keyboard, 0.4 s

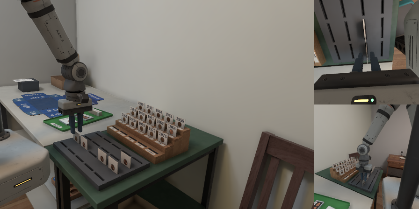R -283 348 769, 0 100 -1, -71 0 -70, 17. Base. Camera 1238, 2 28 96, 100 -8 0

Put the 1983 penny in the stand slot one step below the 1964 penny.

> f16 x5
